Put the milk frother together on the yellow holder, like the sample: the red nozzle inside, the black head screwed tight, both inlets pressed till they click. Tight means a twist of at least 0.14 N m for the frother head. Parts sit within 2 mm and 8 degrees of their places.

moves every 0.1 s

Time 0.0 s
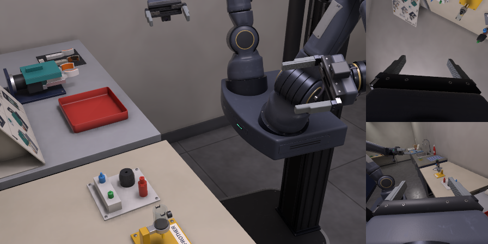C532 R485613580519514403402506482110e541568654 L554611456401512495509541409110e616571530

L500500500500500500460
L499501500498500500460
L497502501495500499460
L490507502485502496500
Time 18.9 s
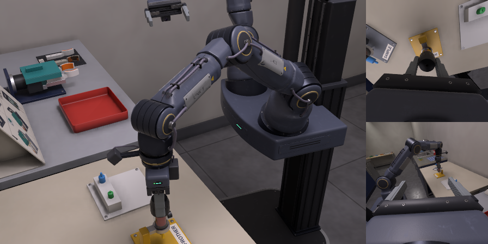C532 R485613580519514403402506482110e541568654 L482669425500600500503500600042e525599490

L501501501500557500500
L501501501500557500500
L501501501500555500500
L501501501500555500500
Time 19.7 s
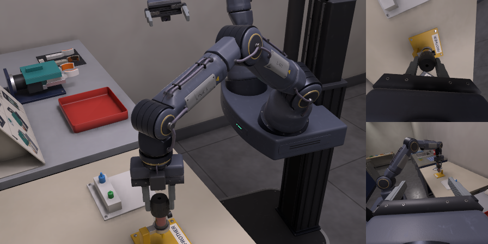C532 R485613580519514403402506482110e541568654 L481669425500600499600500502042e530597486

hold
hold
hold
hold
hold
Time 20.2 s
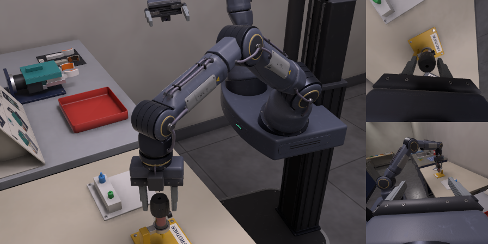C532 R485613580519514403402506482110e541568654 L482670425500600499600500496054e531597485

hold
L501498501499487500500
L501498501499473500500
L501498501500459500500
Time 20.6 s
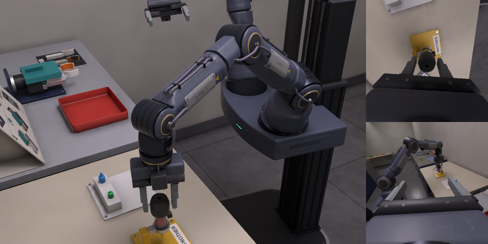C532 R485613580519514403402506482110e541568654 L482669425500600499597500523054e530596486

L501499500500450501500
L501499500500445501500e490505507
L501499501500444500500
L500499501500444500500
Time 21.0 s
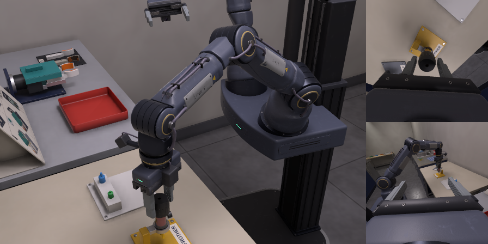C532 R485613580519514403402506482110e542568654 L482669425500600499549501587054e527598489

L501500501500444500500
L502500501500444500500
L501499501500445500500
L501499501500445501500e491506505
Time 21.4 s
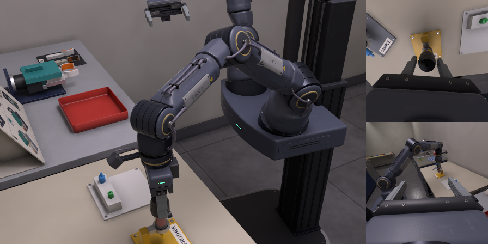C532 R485613580519514403402506482110e542568654 L482669425501600499468501595054e524599491

L501499501500445501500
L501499501500445500500
L501499501500444500500
L501500501500445500500
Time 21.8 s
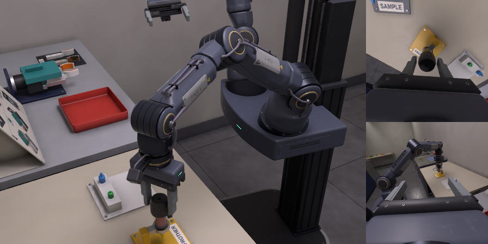C532 R485613580519514403402506482110e542568654 L482669426501600500408501540054e521602493

L501499501500444501500e492506504
L500499501500444501500
L500500501500445500500
L501499500500444500500
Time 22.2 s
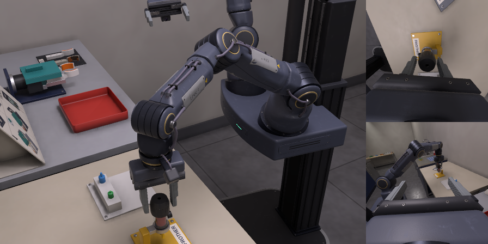C532 R485613580519514403402506482110e542568654 L481669426500600500409500459054e518604495

L501499500500446501500e493507504
L501500501500455501500
L501499501500467500484
L501499500500482500500
